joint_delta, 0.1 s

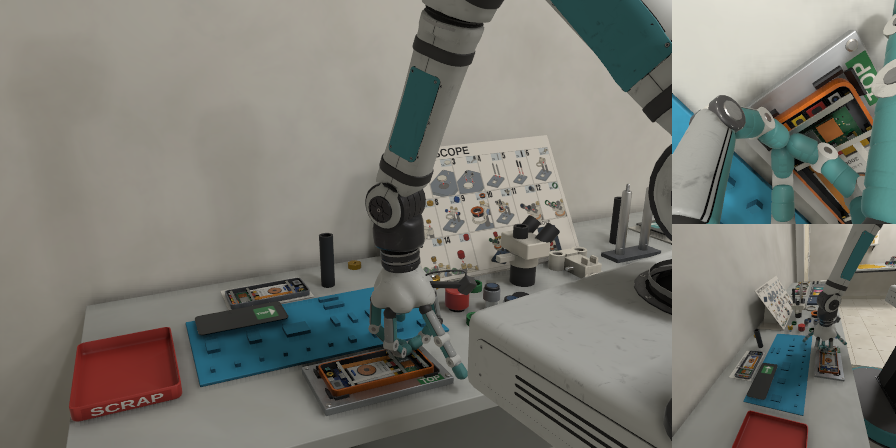R joints -11 36 122 -10 25 -61, 471 66 22, -3 -8 -100, 15 99 -8, 2, tips 0 -8 133, 105 -34 136, 6 7 133, -6 7 133, -100 -32 139. Torso joints 663. Base. Camera -198 530 501, 85 -43 -31, -46 -88 -4

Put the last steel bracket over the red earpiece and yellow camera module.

R500500501499499501498t500503497i501500500m497498498r503498498l500500500 B500500500
